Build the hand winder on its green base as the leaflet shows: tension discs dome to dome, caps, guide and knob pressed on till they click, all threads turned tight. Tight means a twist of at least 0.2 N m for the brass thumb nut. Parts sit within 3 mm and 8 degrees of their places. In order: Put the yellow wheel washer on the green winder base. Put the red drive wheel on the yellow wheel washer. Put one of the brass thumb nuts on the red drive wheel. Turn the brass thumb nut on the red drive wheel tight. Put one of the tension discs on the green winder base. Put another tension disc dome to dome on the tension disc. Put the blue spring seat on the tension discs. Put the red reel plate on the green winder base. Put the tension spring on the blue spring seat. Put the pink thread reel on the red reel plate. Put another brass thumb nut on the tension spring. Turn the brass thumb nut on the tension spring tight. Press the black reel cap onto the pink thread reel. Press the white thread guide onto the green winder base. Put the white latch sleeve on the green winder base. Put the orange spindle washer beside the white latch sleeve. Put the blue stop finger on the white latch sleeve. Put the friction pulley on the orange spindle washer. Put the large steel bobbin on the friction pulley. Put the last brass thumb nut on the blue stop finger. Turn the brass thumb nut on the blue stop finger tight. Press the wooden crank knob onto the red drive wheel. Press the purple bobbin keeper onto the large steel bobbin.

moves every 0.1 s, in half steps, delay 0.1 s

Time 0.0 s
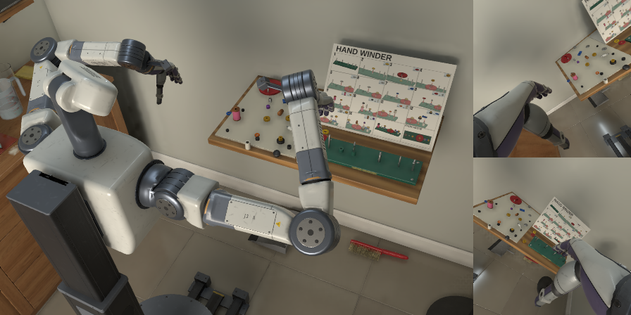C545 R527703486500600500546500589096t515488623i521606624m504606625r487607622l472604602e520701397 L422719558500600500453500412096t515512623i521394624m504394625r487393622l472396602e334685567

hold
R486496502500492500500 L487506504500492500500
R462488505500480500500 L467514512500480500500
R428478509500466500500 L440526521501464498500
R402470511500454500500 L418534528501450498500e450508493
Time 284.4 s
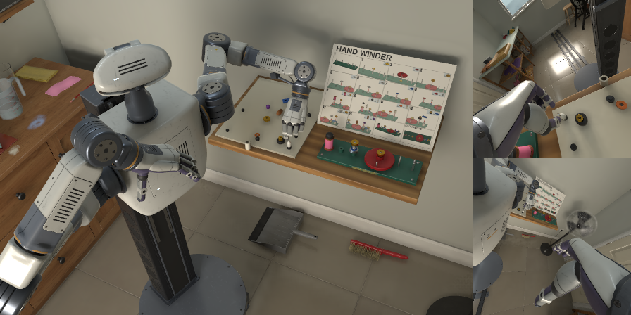C545 R442679418500600500583500556096t515488623i521606624m504606625r487607622l472604602e374679359 L519773557495600503539500592011t515472624i515435626m506456574r490459566l479461560e460712604

L498504499496512491500
hold
hold
hold
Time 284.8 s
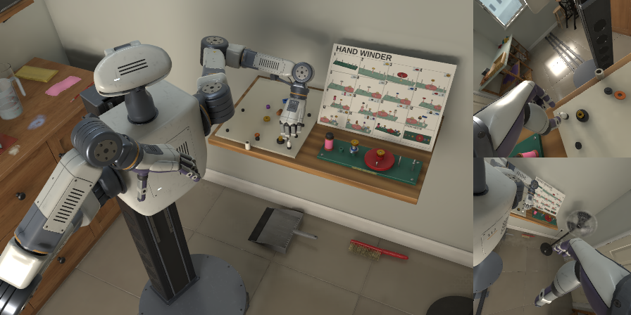C545 R442679418500600500583500556096t515488623i521606624m504606625r487607622l472604602e374679359 L518774556501600500547500589011t515472624i515435626m506456574r490459566l479461560e458715603

hold
L500516500
L500530500501502503500e510490503
L500538500e519480503
L502534501e516478504
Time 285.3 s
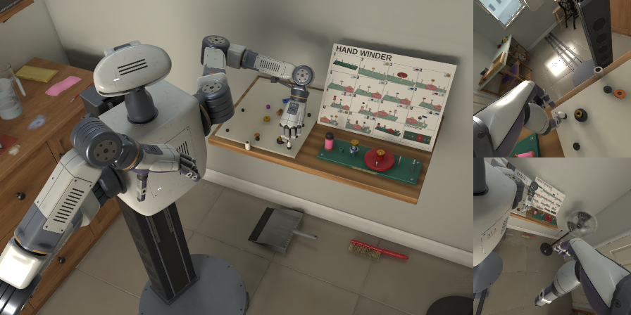C545 R442679418500600500583500556096t515488623i521606624m504606625r487607622l472604602e374679359 L518778556500600500547500588011t515472624i515435626m506456574r490459566l479461560e459714603

L502528501e511490501
L500522500e511488501
L500516500e508484502
L500510500e508482502
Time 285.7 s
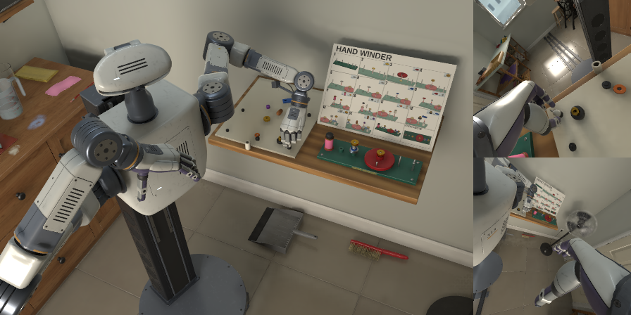C545 R442679418500600500583500556096t515488623i521606624m504606625r487607622l472604602e374679359 L519783556499600500547500588011t515472624i515435626m506456574r490459566l479461560e462711604

L500504500e502490501
Le500496500
hold
L500500500t500495500i500506500
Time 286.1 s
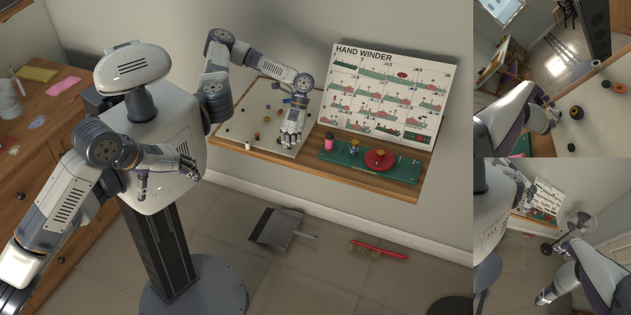C545 R442679418500600500583500556096t515488623i521606624m504606625r487607622l472604602e374679359 L518784556500600500547500588011t515472624i515435626m506456574r490459566l479461560e463709604

hold
Li501506500
Lt500496500i501507500
Lt500496500i501506500
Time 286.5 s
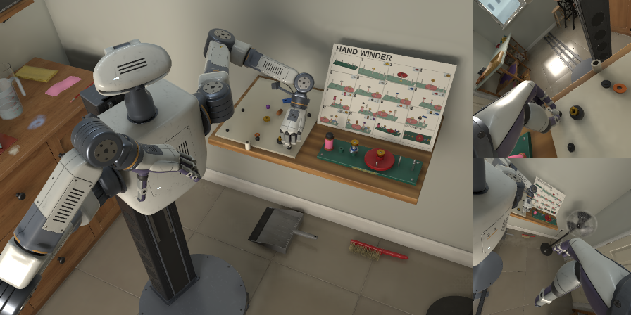C545 R442679418500600500583500556096t515488623i521606624m504606625r487607622l472604602e374679359 L519784556500600500547500588004t515468624i516440626m506456574r490459566l479461560e463709604

Lt500498499i500504498
Lt501491497i501510496m500500498r500500498l500499498
Lt502484494i503515493m500500497r500500497l501500497
Lt502482494i503516494m500500497l501499497
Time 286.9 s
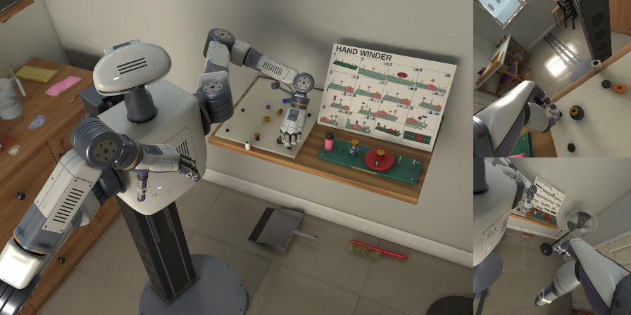C545 R442679418500600500583500556096t515488623i521606624m504606625r487607622l472604602e374679359 L519784556500600500547500588002t515467624i516443625m506456573r490459565l478461558e463709604

Lm500500497r500500497l501499497
Li502516494m500500497r500500497
Lm500500497l500500498
Lm500500497r500500497l500500498
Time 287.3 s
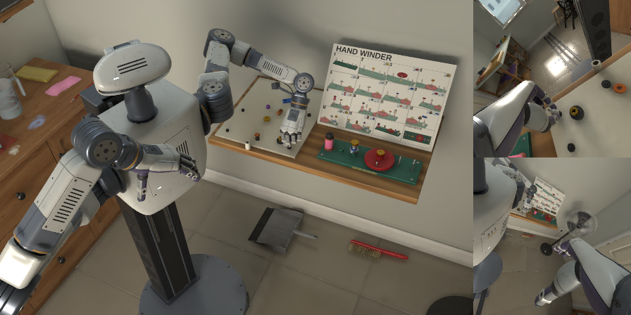C545 R442679418500600500583500556096t515488623i521606624m504606625r487607622l472604602e374679359 L519784556500600500547500588001t515466624i516443625m506456569r491459561l479460555e463709604

hold
L500498500m500500497r499500497l500499498
L500494500
L500486500
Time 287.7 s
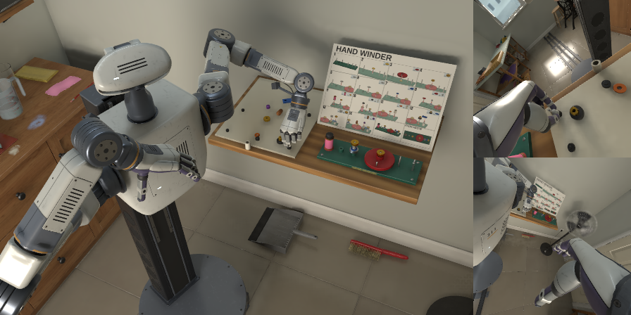C545 R442679418500600500583500556096t515488623i521606624m504606625r487607622l472604602e374679359 L519784556500600500547500588001t515466624i516443625m507456566r490459558l479460553e463709604

L500478500m500500497r500499498l500499499
L511472492500502500500
L529468474498508499500
L553466457498514499500m500499499r500498499
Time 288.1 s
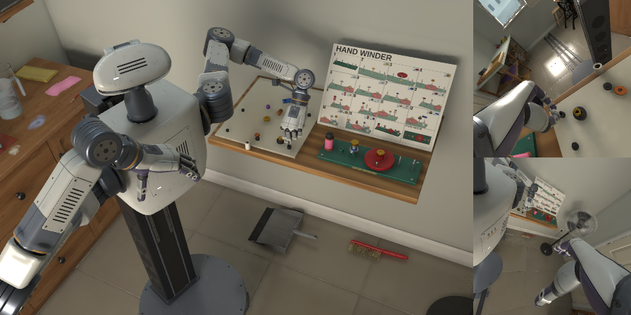C545 R442679418500600500583500556096t515488623i521606624m504606625r487607622l472604602e374679359 L520779555500600500548500588001t515466624i516443625m507456563r490459556l478458551e463708604

L569466448498520499500
L583468443497524501500
L589470444496528500500
L592478450496530500500e618506466
